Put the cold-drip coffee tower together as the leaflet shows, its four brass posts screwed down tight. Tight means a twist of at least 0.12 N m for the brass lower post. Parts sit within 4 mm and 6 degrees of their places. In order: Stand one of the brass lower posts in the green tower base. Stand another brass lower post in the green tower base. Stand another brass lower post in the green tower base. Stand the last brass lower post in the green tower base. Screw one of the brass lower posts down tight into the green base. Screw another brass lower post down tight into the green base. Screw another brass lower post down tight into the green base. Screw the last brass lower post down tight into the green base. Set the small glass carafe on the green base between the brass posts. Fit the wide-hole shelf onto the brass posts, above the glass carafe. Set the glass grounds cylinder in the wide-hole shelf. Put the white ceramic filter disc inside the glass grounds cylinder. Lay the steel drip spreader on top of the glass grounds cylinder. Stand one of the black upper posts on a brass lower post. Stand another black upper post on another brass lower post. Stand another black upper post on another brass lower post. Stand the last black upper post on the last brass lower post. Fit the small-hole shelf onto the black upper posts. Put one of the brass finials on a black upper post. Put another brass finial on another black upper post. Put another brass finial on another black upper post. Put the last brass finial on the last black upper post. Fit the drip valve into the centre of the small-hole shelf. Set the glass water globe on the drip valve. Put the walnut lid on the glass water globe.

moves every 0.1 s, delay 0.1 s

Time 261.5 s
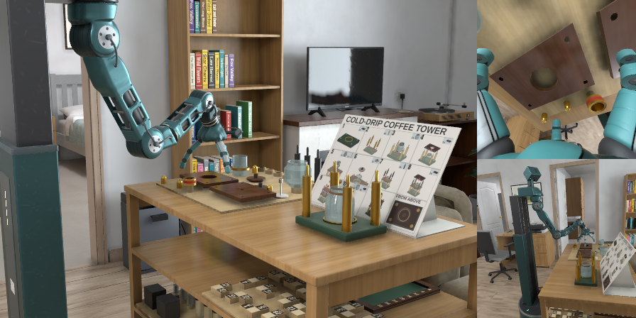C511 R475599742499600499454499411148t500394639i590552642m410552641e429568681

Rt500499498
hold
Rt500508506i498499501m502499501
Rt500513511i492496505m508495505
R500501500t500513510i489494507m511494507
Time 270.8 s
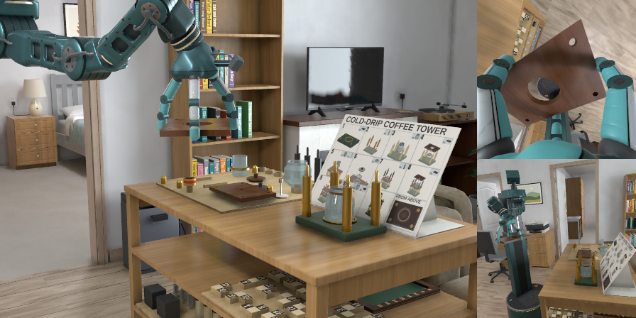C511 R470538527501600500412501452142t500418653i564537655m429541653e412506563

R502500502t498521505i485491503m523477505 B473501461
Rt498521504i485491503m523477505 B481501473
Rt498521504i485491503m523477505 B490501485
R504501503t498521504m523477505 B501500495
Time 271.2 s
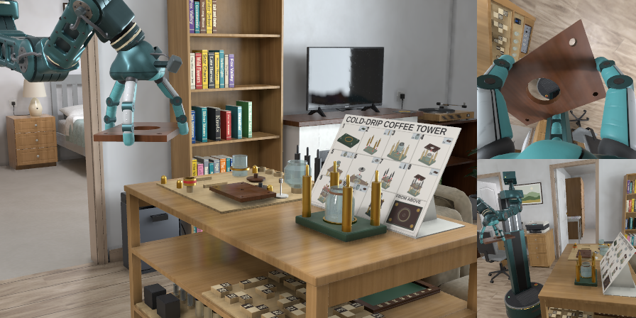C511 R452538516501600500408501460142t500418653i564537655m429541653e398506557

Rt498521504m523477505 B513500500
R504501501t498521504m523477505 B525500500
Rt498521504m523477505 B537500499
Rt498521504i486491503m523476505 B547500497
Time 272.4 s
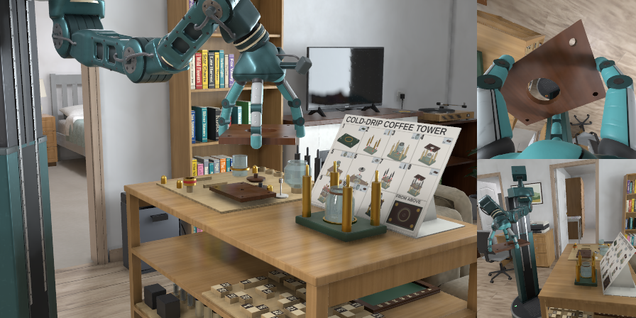C511 R514538511501600500408501460142t500418653i564537655m429541653e459506552

Rt498521505i486491503m523476505 B541500500
Rt498521504i487492502m523476504 B530500500
Rt498522504i487492503m523476505 B518500500
Rt498522504i487492503m522476505 B507500502
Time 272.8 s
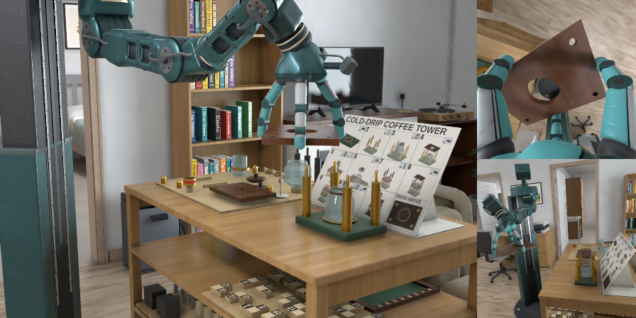C511 R527539510501600500408500460142t500418653i564537655m430541653e471506550

Rt498522504i487492503m522476505 B501500510
Rt498521504i487492502m522476505 B499500523
R500498502500499500500t498521504i487492502m522476505 B500500537
Rt498521504i487492502m522476505 B501500549
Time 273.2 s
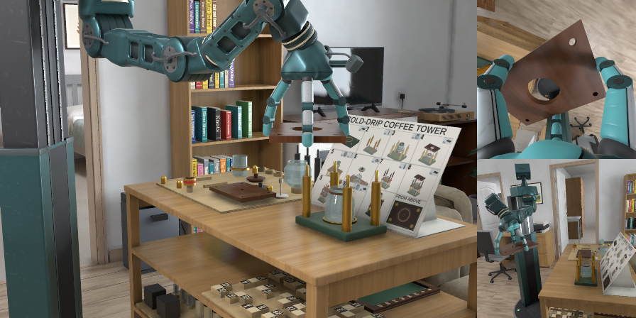C511 R532538516501600500411501455142t500418653i564537655m429541653e476506554

Rt498521504i487492503m522475505 B502500559
R502500502t498521504i487492503m522475505 B502500567
Rt497521504i488492503m522475505 B501500573
Rt497521504i487492503m522475505 B501500577
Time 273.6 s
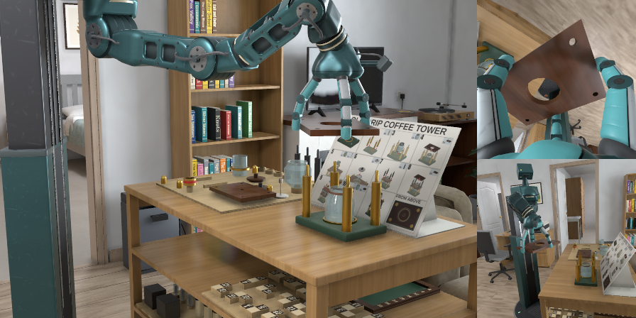C511 R549538539501600500419501441142t500418653i564537655m430541653e485506565

Rt497521504i488492502m522475505 B501500580
Rt497521504i488492502m522475505 B502500581
R500500501t497521504i488492502m522475505 B502500579
R500500501t497521504i488492503m522475505 B502500574
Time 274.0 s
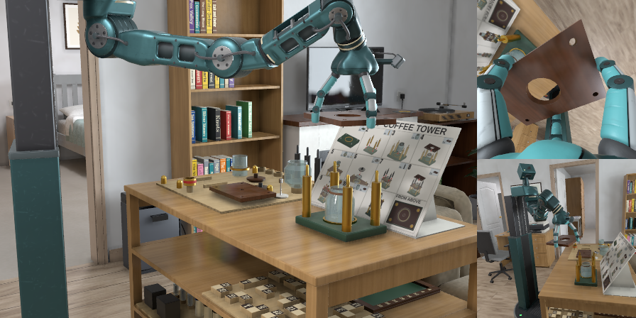C511 R564538580501600500437500422142t500418653i564537655m430541653e497506591

Rt497521504i488492503m522475505 B501500567
Rt497521504i488492503m522475505 B501500559
Rt497521504i488492502m522475505 B501500549
R499499498t497521504i488492502m522475505 B501500538
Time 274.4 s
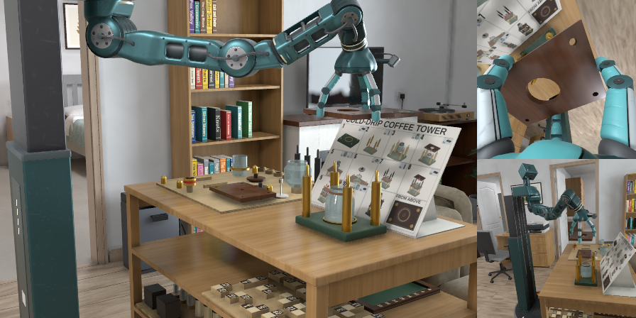C511 R569538607501600500450500413142t500418653i565537655m430541653e500506605

Rt497521504i488492502m522475505 B501500525
R500499498t497521504i488492503m522475505 B500500512
R500499498t497521504i488492503m522475505
Rt497521504i488492503m522475505
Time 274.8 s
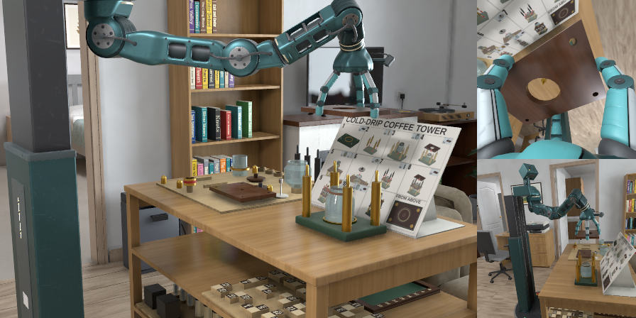C511 R569538617501600500456500410142t500418653i565537655m430541653e501506613

Rt497521504i488492502m522475505
Rt497521504i488492502m522475505
Rt497521504i488492502m522475505
Rt497521504i489492503m522475505
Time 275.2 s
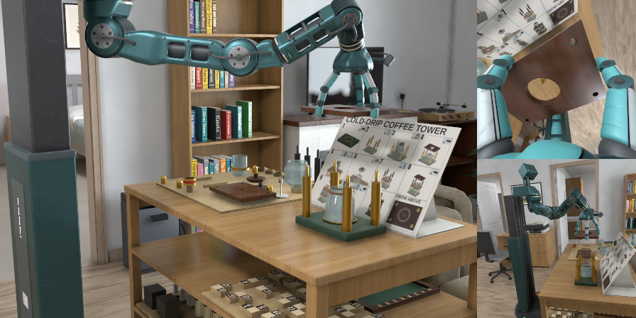C511 R569538616501600500455501410142t500418653i564537655m430541653e501506613

Rt497521504i489492503m522475505
Rt497521504i488492503m522475505
Rt497521504i488492502m522475505
R499499500t497521504i488492502m522475505
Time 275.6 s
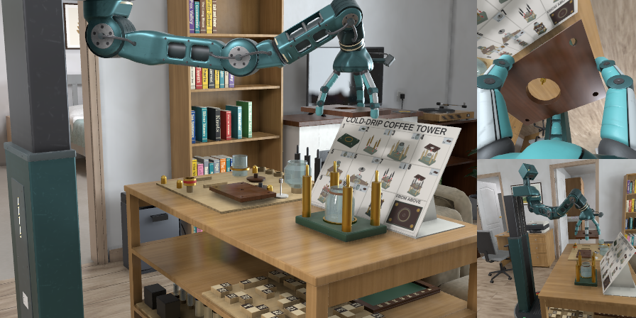C511 R569538616501600500455501410142t500418653i565537655m430541653e501506613

R499499499t497521504i488492502m522475505
R498499497500501500500t497521504i489492503m522475505
R496499494t497521504i489492503m522475505
R495499492500501500500t497521504i489492503m522475505
R495499493500501500500t497521504i488492502m522475505
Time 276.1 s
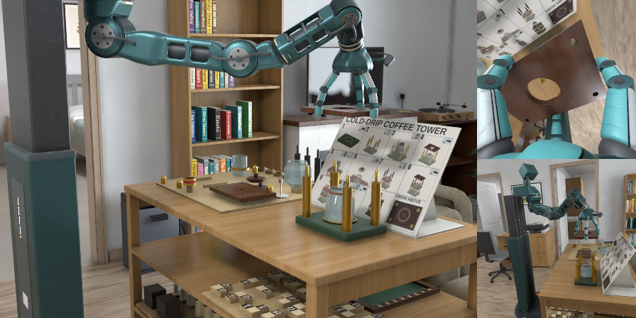C511 R568538615501600500455500411142t500418653i565537655m430541653e501507611

R497500496t497521504i488492502m522475505
Rt497521504i488492502m522475505
Rt497521504i489492502m522475505
Rt497521504i489492503m522475505
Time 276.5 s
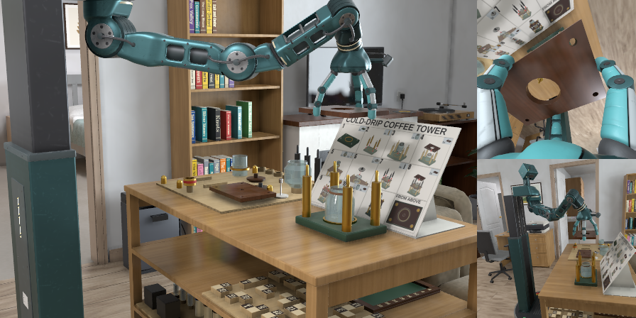C511 R567538613501600500454500411142t500418653i564537655m430541653e500508611

Rt497521504i489492503m522475505
Rt497521504i489492503m522475505
R499498500t497521504i488492502m522475505
Rt497521504i488492502m522475505
Rt497521504i489492502m522475505
R500499501t497521504i489492503m522475505
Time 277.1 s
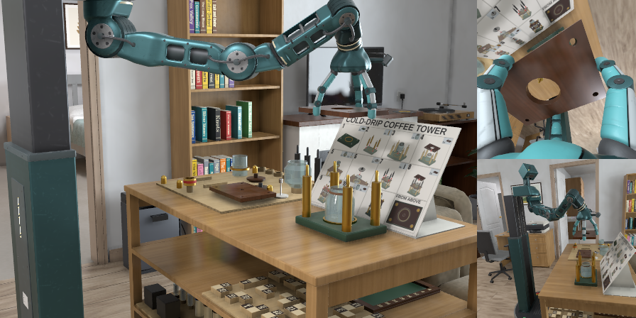C511 R567538613501600500454500411142t500418653i564537655m430541653e500508611

Rt497521504i489492503m522475505
Rt497521504i489492503m522475505
R499502500t497521504i488491502m522475505
R499508500t497521504i489491502m523475505e500509500
R500516500t497521504i489491502m523475505e500517500
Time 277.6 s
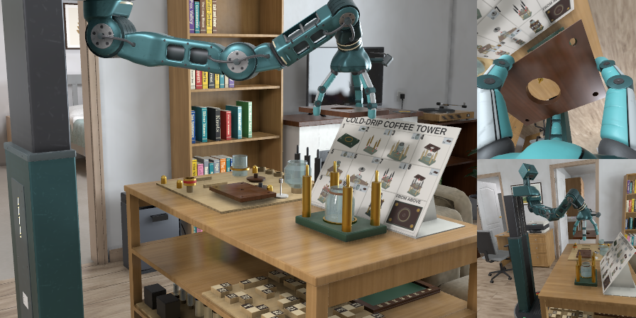C511 R567539613501600500454500411142t500418653i564537655m430541653e500510611

R500523500t497521504i489492502m523475505e500523500
R500527500t497521504i489492503m522475505e499526500
R500527500t497521504i489491503m522475505e499525500
R500523500t497521504i489491503m522475505e500522500
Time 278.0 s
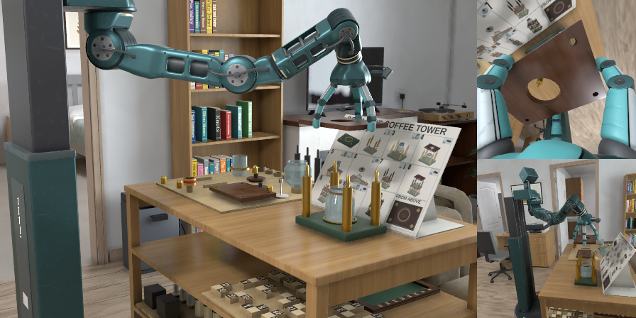C511 R567547613501600500454500411142t500418653i565537655m430541653e500517611

R499521500t497521504i489491502m523475505e500522500
R499520500t497521504i489491502m523475505e500521500
R500519500t497521504i489491502m523475505e500520500
R500520500t497521504i489491503m523475505e500520500
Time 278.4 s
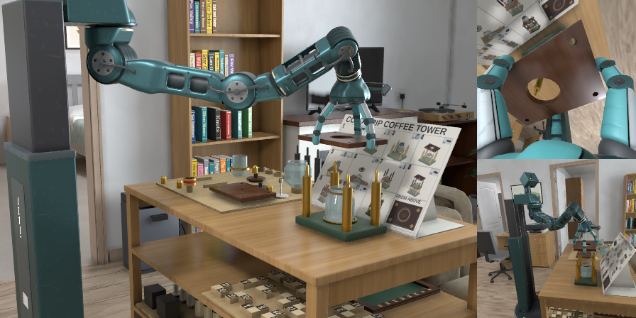C511 R567558613501600500454500411142t500418653i564537655m430541653e500529611

R500520500t497521504i489491503m523475505e500521500
R499519500t497521504i489491503m523475505e500520500
R499514500t497521504i489491502m523475505e501517500
R500508500t497521504i489491502m523475505e500510500
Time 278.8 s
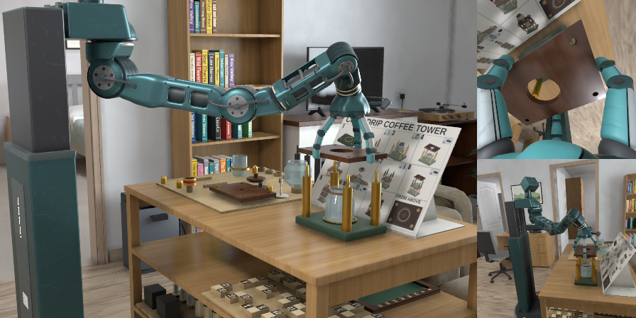C511 R567567613501600500454500411142t500418653i565537655m430541653e500537611

Rt497521504i489491502m523475505
Rt497521504i489491502m523475505
Rt497521504i489491503m523475505
R499500501t497521504i489491503m523475505
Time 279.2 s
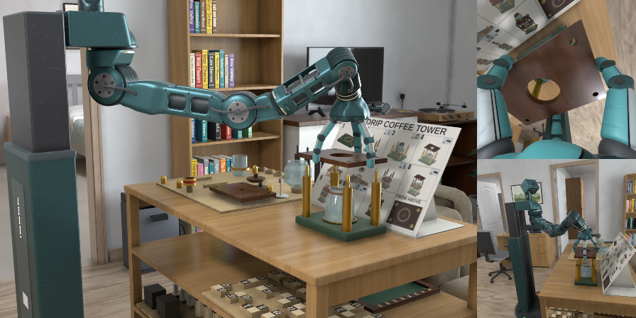C511 R568568613501600500454500411142t500418653i564537655m430541653e500538611

Rt497521504i489491503m523475505
Rt497521504i489491502m523475505
Rt497521504i489491502m523475505
Rt497521504i489491502m523475505
Rt497521504i489491503m523475505
Rt497521504i489491503m523475505
R500503500t497521504i489491503m523475505
R500508500501501500500t497521504i489491502m523475505
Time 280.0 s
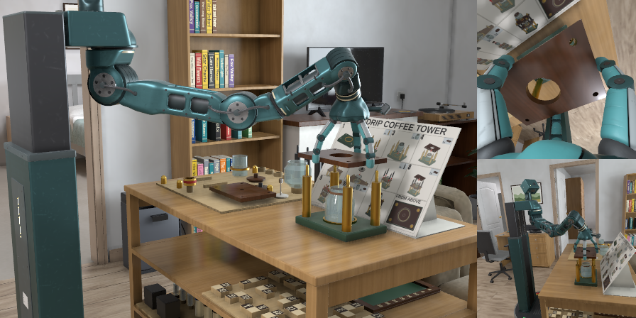C511 R567568613501600500454500411142t500418653i565537655m430541653e500538611

R500511500t497521504i489491502m523475505
R500509500t497521504i489491502m523475505
R500507500t497521504i489491503m523475505
R499505500t497521504i489491503m523475505
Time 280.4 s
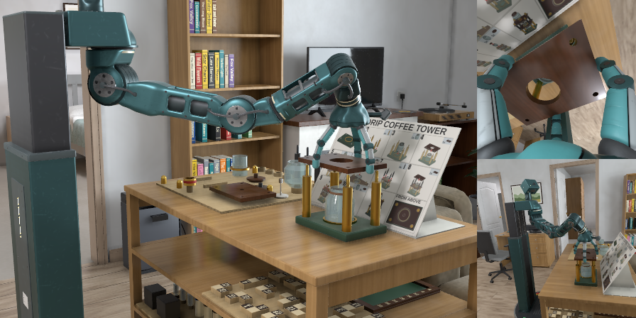C511 R568572613501600501453501412142t500418653i564537655m430541653e500541611

R499505500t497521504i489491503m523475505
R500505500t497521504i489491502m523475505
R500504500t497521504i489491502m523475505
Rt497521504i489491502m523475505
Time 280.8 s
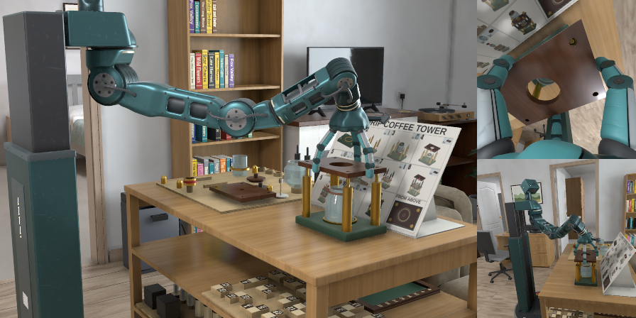C511 R567574613501600501453501412142t500418653i565537655m430541653e499542611

Rt497521504i489491502m523475505
Rt497521504i489491503m523475505
Rt497521504i489491503m523475505
Rt497521504i489491503m523475505
Rt497521504i489491502m523475505
R500502500t497521504i489491502m523475505
R500507500t497521504i489491502m523475505
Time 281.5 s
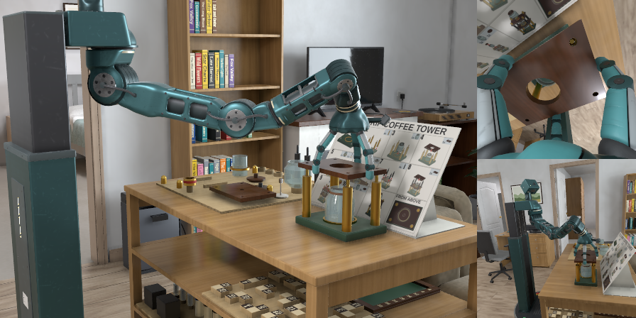C511 R568575613501600501453501412142t500418653i564537655m430541653e499543611

R499511501t497521504i489491503m523475505
R499512501t497521504i489491503m523475505
R500510500t497521504i489491503m523475505
R500506500t497521504i489491502m523475505
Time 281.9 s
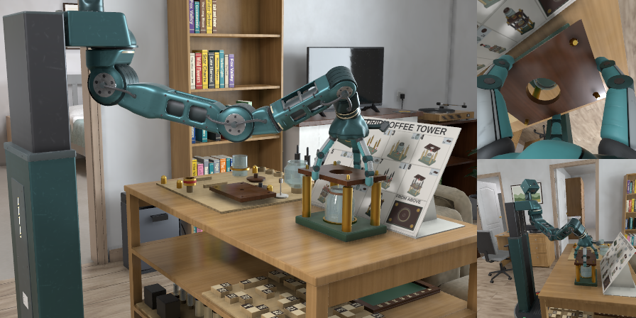C511 R567580613501600501453501412142t500418653i565537655m430541653e499546611

R500503500t497521504i489491502m523475505
Rt497521504i489491502m523475505
Rt497521504i489491503m523475505
Rt497521504i489491503m523475505
Rt497521504i489491503m523475505
Rt497521504i489491503m523475505
Rt497521504i489491502m523475505
Rt498510503i495495502m512489504
Rt500501500i499500500m500500501
Rt500499500i501501500m499500500
Rt500499500i501501500m499501500
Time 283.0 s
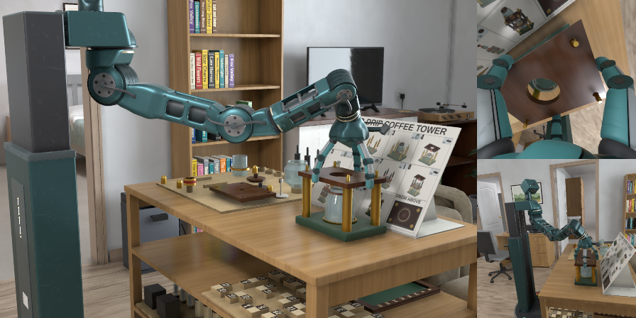C511 R568580613501600501453501412146t500417652i566538655m427542652e498546611

Rt500498500i502501500m499500500
Rt500498500i502501500m499501500
Rt500493496i508505496m494503496
Rt500494497i509505496
Rt500496497i509505495m496502497
Rm499501499
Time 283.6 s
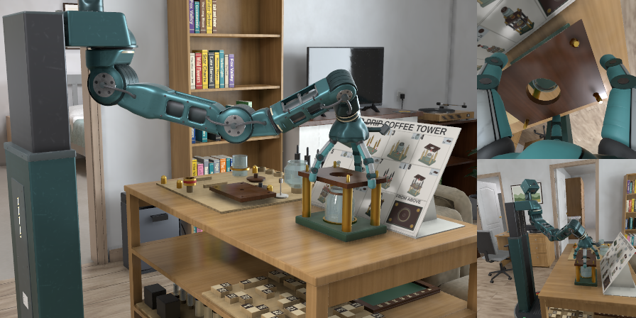C511 R567580613501600501453501412148t500409649i574543652m422545649e498546611

hold
hold
hold
Rt500501501
Ri501500500
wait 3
R500496500
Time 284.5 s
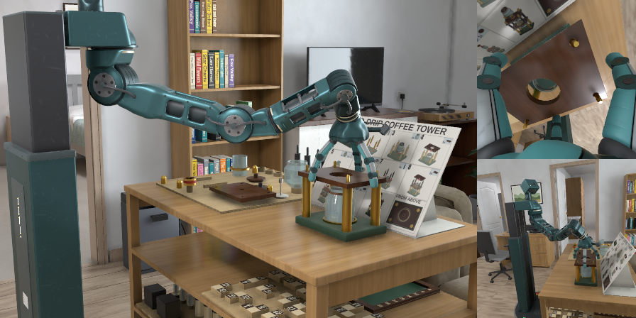C511 R567580613501600501453501412148t500410649i578545649m422545649e498546611

R500490500
R500480503
R501470510
R504464521t500506503i495497503m504498503
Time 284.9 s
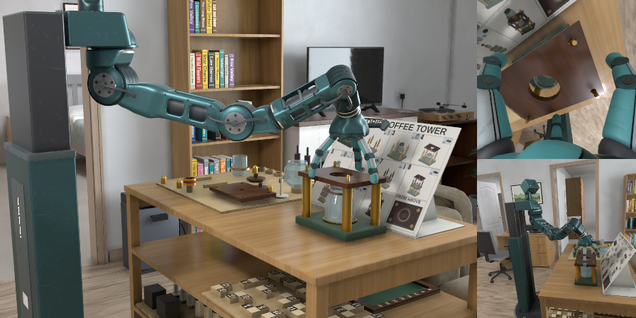C511 R567577614501600501453501412148t500410649i578545649m422545649e499544611

R506465534500499500500t500512503i490494503m508495504
R507468547500498499500i489494503m509495504
R507470558500498499500t500508501m509495502
R505472564500498499500t500502500i491495500m510494500
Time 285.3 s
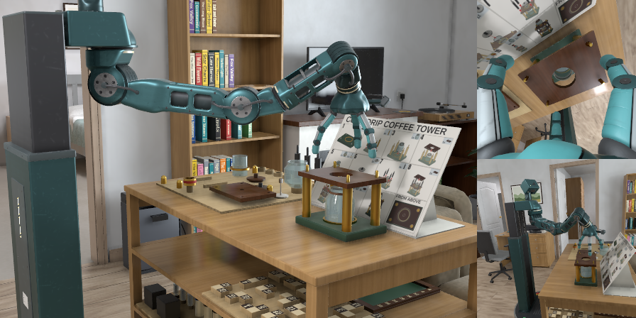C511 R570562626501600501454502411146t500420652i570540652m428542652e502534618

R503471566500498499500t500501500i489494500m510494500
R499472567500498499500t500504500i490494500m510495500
R496472567500498499500t500509500i489494500m510494500
R493478568501498499500t500510500i489494500m510494500
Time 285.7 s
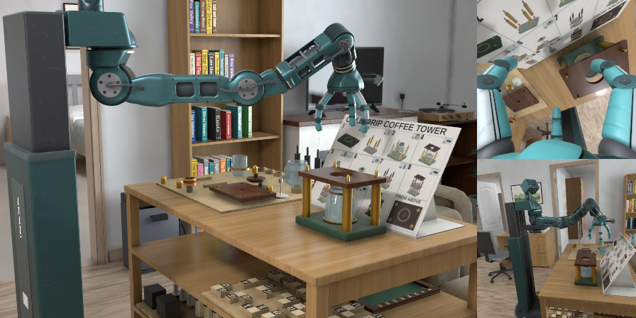C511 R571551653502600501457502410126t500424653i559534652m440535653e504524634

R490484570501498499500t500509500i489494500m510494500
R487496570501498499500t500508500i489494500m510494500
R484507569501498499500t500508500i489494500m510494500
R481516566501498499500t500509500i496497500m510494500
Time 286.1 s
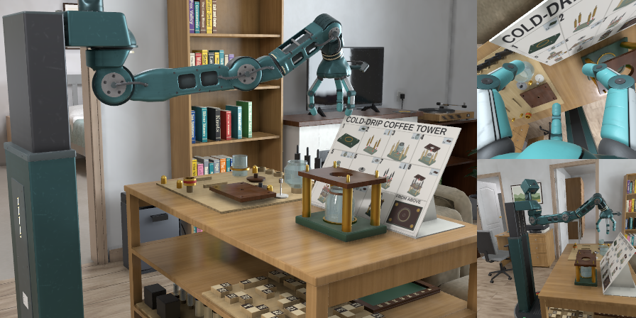C511 R566545686503600502460503408097t500437653i545526652m453527653e500518655

R480519561t500509500i496498500m504498500
R477521558501498499500t500510500i498499500m504498500
R474523558t500509500
R471523559501498499500t500500499i498499500
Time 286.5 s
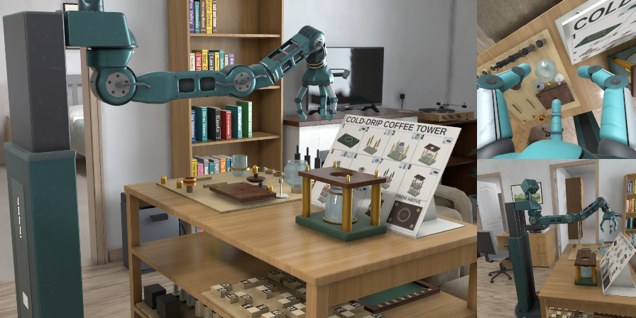C511 R559551708504600502462504408082t500447653i540523652m459523653e496524666

R469523559t500504500i491495499m508495499
R466523557501498500500i499500500m501500500
R464523555501498500500t500505500
R462523553501498500500t500503500
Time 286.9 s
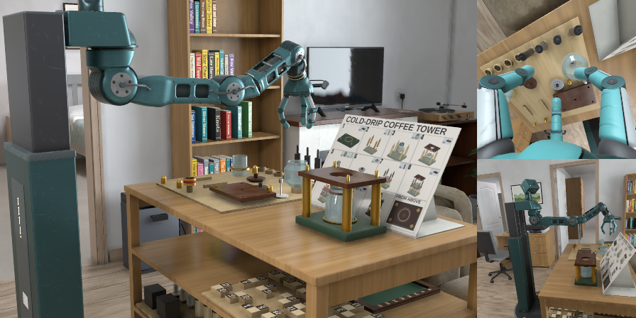C511 R544562735504600503465505407070t500453653i536521652m464521652e486532682

R460523551502498499500t500502500
R457522550
R455522549501498500500
R453522547501498500500
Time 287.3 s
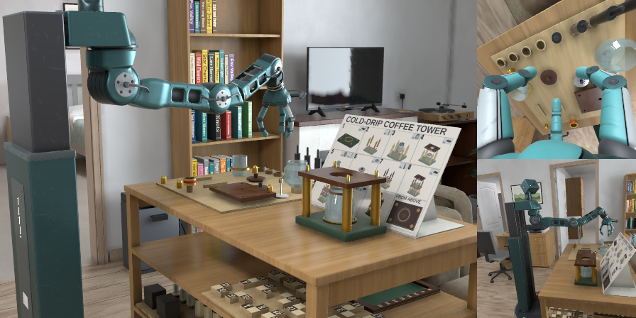C511 R528572757505600505467507406073t500455653i538522652m462522653e475537693

R454521543502498500500
R455521538
R458521534501499500500
R465520526501499500500
